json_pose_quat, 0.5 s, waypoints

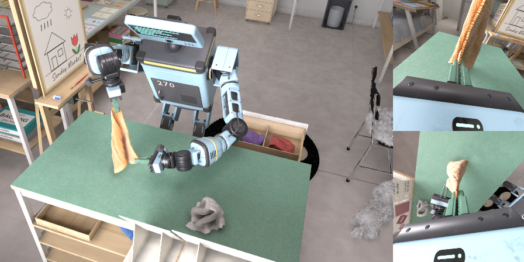R 587 -86 1152, -2 4 -100, -80 -59 0, 3. L 620 7 928, 4 -97 -23, -100 -4 -1, 3. Base. Camera 1663 538 2019, -75 -20 -63, -28 96 4
{"right": {"position": [0.587, -0.086, 1.152], "rotation": [0.012, -0.893, 0.450, 0.019], "gripper": 0.003}, "left": {"position": [0.620, 0.007, 0.928], "rotation": [0.428, 0.563, -0.544, 0.451], "gripper": 0.003}, "base": [0.000, 0.000, 0.000]}

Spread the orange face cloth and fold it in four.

{"right": {"position": [0.567, -0.117, 1.159], "rotation": [0.068, -0.846, 0.518, 0.106], "gripper": 0.000}, "left": {"position": [0.603, 0.041, 0.976], "rotation": [0.348, 0.616, -0.607, 0.363], "gripper": 0.000}}
